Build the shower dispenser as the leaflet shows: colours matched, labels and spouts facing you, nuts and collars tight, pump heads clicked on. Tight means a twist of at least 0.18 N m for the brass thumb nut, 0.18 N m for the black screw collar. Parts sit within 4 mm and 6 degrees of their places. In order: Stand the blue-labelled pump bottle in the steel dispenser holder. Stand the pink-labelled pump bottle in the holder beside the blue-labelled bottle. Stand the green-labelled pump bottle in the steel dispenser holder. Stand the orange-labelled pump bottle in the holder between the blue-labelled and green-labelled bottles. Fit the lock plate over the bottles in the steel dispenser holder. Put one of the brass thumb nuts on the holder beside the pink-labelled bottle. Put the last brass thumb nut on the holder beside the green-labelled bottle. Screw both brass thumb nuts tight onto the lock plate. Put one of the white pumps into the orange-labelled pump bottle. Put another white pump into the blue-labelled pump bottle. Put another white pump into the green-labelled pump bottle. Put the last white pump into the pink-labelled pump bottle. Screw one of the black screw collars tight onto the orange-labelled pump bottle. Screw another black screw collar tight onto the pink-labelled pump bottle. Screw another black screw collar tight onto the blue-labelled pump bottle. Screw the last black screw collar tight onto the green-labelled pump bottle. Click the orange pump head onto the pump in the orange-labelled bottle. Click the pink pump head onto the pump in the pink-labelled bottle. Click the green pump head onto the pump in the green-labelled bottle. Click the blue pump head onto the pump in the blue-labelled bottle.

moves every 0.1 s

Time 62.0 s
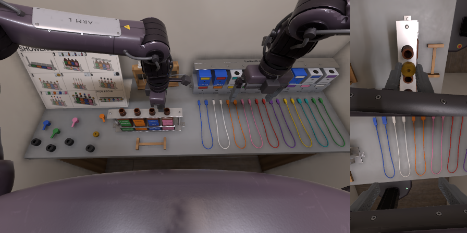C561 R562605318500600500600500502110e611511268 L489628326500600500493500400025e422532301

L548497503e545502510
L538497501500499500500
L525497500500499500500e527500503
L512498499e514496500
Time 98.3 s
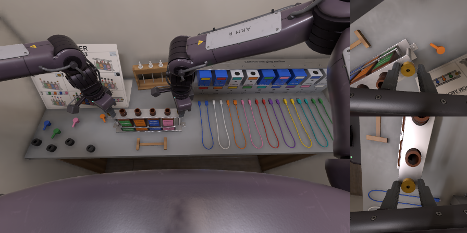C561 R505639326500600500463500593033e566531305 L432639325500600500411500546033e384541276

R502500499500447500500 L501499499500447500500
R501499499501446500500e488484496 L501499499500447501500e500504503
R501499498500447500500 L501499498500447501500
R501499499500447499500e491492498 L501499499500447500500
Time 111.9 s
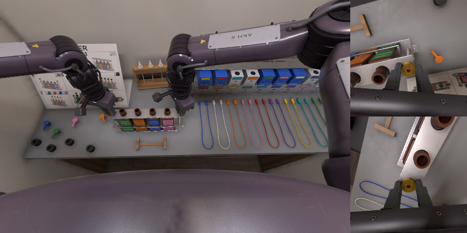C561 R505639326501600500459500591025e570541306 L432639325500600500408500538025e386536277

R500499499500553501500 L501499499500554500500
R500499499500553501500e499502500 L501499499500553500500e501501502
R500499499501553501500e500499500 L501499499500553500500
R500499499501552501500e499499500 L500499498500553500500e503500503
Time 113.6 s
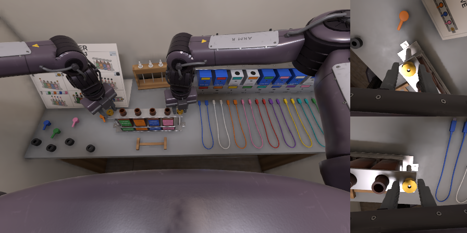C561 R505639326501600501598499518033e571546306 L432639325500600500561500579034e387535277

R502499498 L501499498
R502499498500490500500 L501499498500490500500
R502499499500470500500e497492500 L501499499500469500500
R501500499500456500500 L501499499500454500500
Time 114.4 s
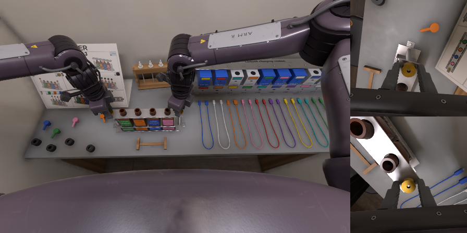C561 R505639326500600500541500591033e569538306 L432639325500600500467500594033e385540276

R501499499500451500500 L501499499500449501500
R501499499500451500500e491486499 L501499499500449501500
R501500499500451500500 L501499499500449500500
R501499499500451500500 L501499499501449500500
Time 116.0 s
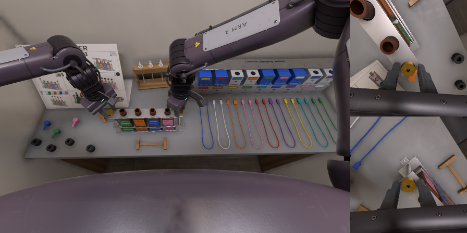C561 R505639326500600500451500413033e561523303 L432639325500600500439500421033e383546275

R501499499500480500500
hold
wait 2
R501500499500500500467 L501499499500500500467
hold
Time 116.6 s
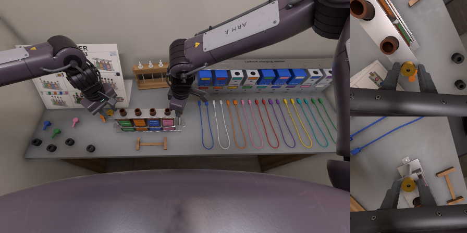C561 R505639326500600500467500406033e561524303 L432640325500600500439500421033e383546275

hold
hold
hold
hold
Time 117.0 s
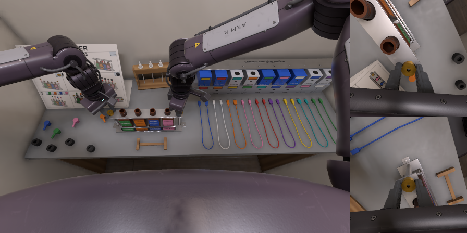C561 R505639326500600500467500406025e560524303 L432640325500600501439501421025e383546275

R501499499501511500500
R501499499501532500500
R501499499501547500500
R501499498501551500500
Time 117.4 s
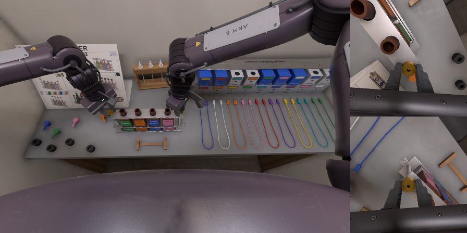C561 R505639326500600500431500428025e563527304 L432640325500600501439501421025e383546275

R501499498501552500500 L501499498500509500500
R501499498500553501500 L501499498500528500500
R501499498500553501500e506514502 L501499498500542501500
R501499498500552500500 L501499498500546501500
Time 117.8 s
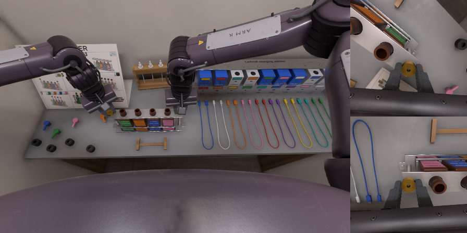C561 R505639326500600500400500500025e567534305 L432640325500600500414500449025e383546275

R500499498501552500500 L501499498500547500500e503492504
R500499498501552501500 L501499498500547500500
R500499498500552501500 L501499498500547500500
R500499498500553501500e504512500 L501499498500547500500
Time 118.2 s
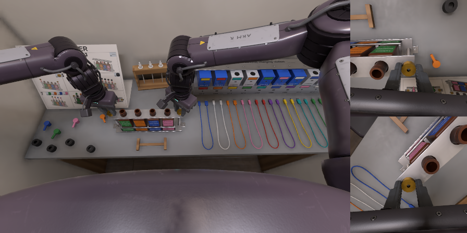C561 R505640326501600501431500572025e570541306 L432640325500600500402500518025e384543275

R500499498500553501500e500503500 L500499498500547500500e504495504
R500499498501552501500e501502500 L500499498500546500500
R500499499501552501500e500499500 L500499498500546500500
R500499499501553501500e500501500 L500499498500547500500
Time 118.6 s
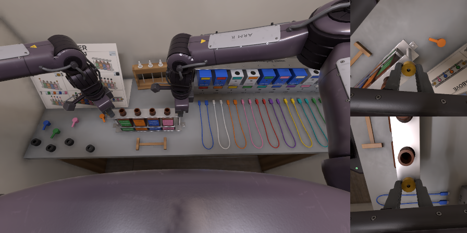C561 R505639326501600500505500600025e570541306 L432639325500600500438500578025e384540276

R500499499501547501500e500498500 L500499498500543500500
R500499499501536501500 L500499498500533500500
R500499499501528500500e499504501 L500499498500527500500
R500499499501525500500 L500499498501525500500
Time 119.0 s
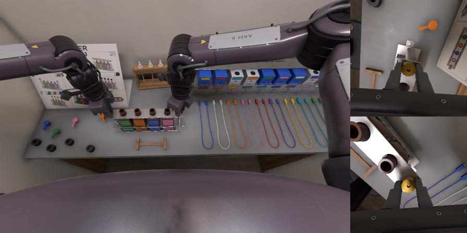C561 R505640326500600500559500581025e570542306 L432640325500600500488500599025e385539276

R500499499501525500500e498500500 L500499498501525500500
R500499500500525500500e497495500 L500499499500525500500
R500499500500520500500 L500499499500521501500
R500499499501511501500 L500499499500511501500
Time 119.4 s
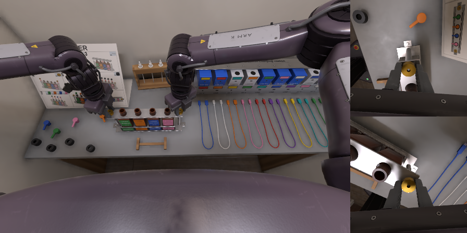C561 R505639326501600500582499557026e570541306 L432639325500600501521499598026e385538277

hold
R500499499500502500500 L501499498500502500500
hold
hold
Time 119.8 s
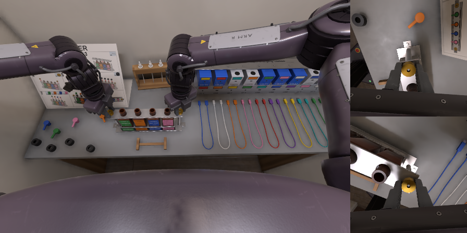C561 R505639326500600500584499554026e570541306 L432639325500600501524500597025e385537277

R500499499500501500510 L501499498500502500510
hold
L501499498500501500500
hold
hold
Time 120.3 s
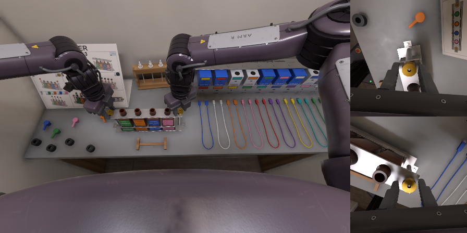C561 R505639326500600500584499554036e570541306 L432639325500600500524500597035e385537277

L501499500
R502497499 L501494500
R502490499 L500485500
R501482499e501485498 L495476501
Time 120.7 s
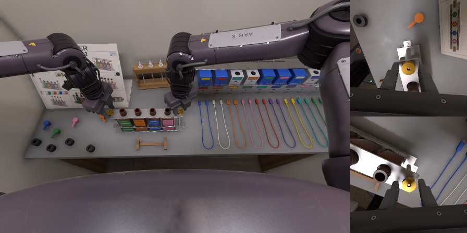C561 R505637326500600500584499554036e570540306 L432637325500600500525500597035e385536276

R501476498e499477497 L487468504500499500500
R501476498e498479497 L479464507500498500500
R501481498e499487498 L476465509500497500500
R501489499e500494499 L479472508
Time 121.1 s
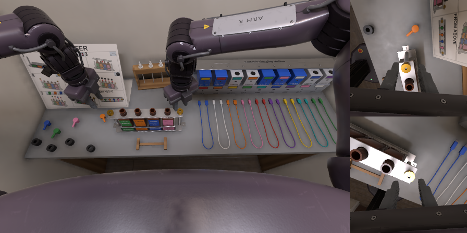C561 R505628326501600500584499554036e571532305 L423622329500600501522499598035e382532270

R501495500e501496499 L485479506500498500500
Re499500500 L491487503
L497494500
L500498499500500501500
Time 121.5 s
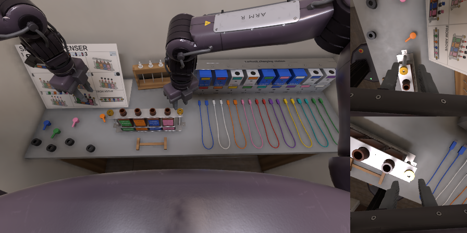C561 R505627326501600500584499554036e571531304 L418616330501600501520499598035e381530268

L501499499
hold
B502500503
B509502512
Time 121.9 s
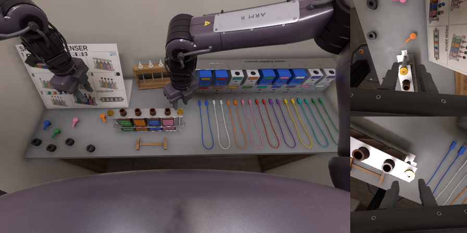C561 R505627326501600500584499554036e570531304 L418616330500600500520500598035e381530269

B519505524
B529507536
B535509545
R499501502500500500500 B538510549
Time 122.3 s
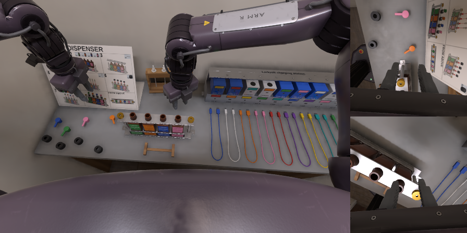C561 R505627327500600500584500553036e570531305 L418616331500600500520500598035e381530270

R500499498 B537510548
B533509543
B525507534
B516504521
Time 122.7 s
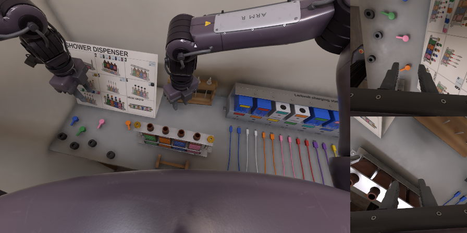C562 R505627325501600500584499554036e572531303 L418616329500600500520500598035e382530266

B506501508
hold
hold
hold
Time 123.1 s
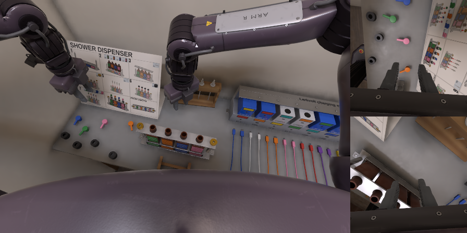C561 R505626326500600501584499553036e571531304 L418615330500600501520499598035e381530268

hold
hold
hold
hold
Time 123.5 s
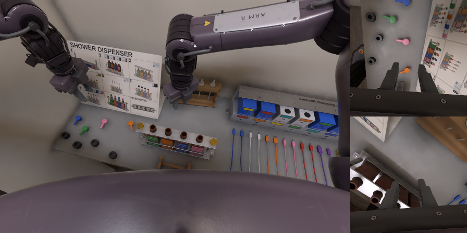C561 R505627326500600500584499554036e571531304 L418616330500600500520500598035e382530268

hold
hold
R504499508501502500500
R508498520502505501500
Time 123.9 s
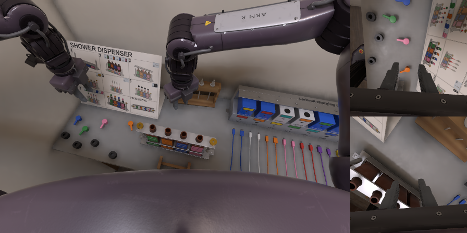C561 R505626328500600501585499552036e571531304 L418616330500600501520499598035e381530269

R512497531503508501500
R515497539503510501500
R516497542504512502500
R516496542504512502500e497501501
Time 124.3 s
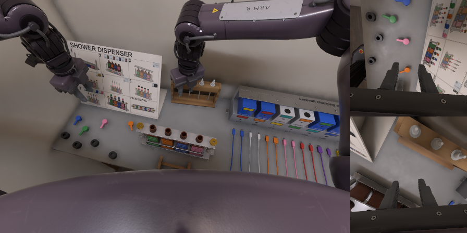C561 R511625344499600506592499539036e573532304 L418616330500600500520500598035e381530268

R516495541504511502500e495500501
R514495539504510502500e493503502
R512497529503508501500
R508498519502505501500
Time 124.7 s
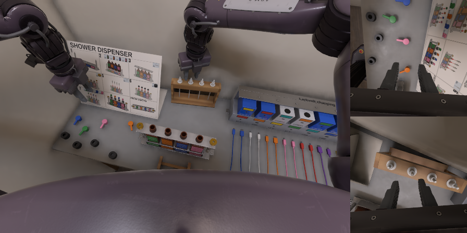C561 R517624361498599511597500524036e571533304 L418616330500600500520500598035e381530268

R505499509
R502499501501501500500
hold
hold
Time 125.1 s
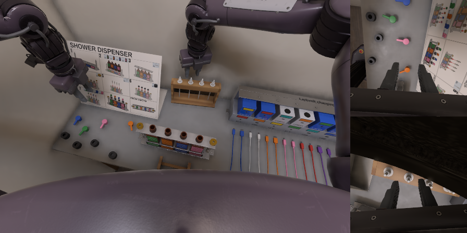C561 R518624364498599512598500522036e570533305 L418616330500600500520500598035e381530268

R501507499
R500515499
R500519498
R501519498
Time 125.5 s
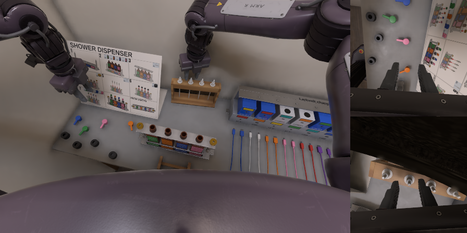C561 R518629364498599512598500522036e570536305 L418616330500600500520500598035e381530268

R502516498
R501510499
R501504498
hold
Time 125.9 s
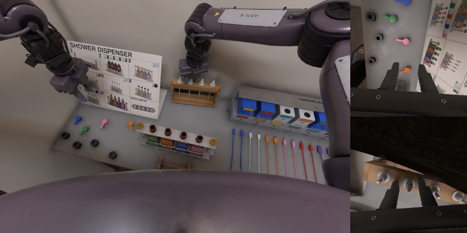C561 R518635364498599512598500522036e569540306 L418616330500600500520500598035e381530268

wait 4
R502499499
hold
hold
hold
R501499498500500500496
hold
hold
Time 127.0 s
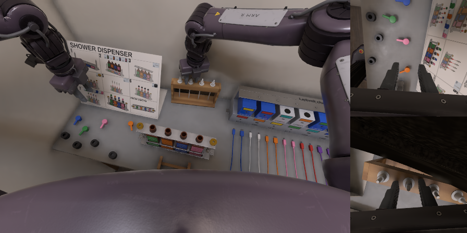C561 R518635364498599512598500522036e569539306 L418616330500600500520500598035e381530268

hold
R501500499500500501496
hold
R501499499500500500496
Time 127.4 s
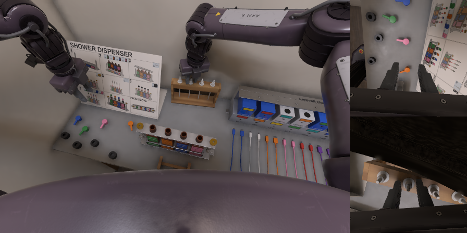C561 R518635364497599512598500522024e570540306 L418616330500600500520500598035e381530268

hold
R501499498500500500496
hold
R502499499501500500496
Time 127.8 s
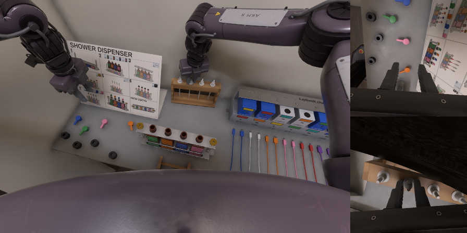C561 R518635364497599512598500522016e570539306 L418616330500600500520500598035e381530268

hold
R501499499500500500496
hold
R501500498500500500497
R501500498
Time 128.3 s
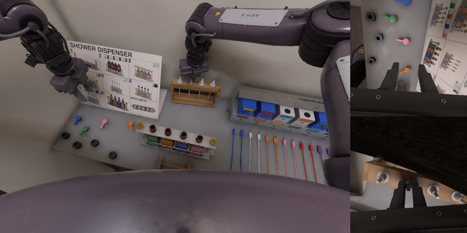C561 R518635364497599512598500522012e570539306 L418616330500600500520500598035e381530268

R501493498500500500497
R501481499e497489499
R501466499e499481497
R501454498e501477495
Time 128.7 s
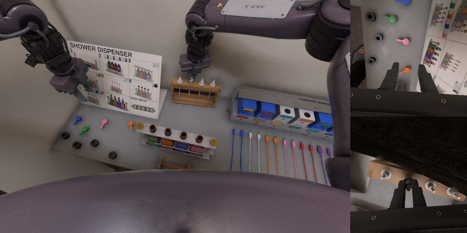C561 R518626364498599512598500522012e570534305 L418616330500600500520500598035e381530268

R501449498e498476495
R501450499e495473493
R501460498500499500500e493474493
R500471496500496500500e495481494
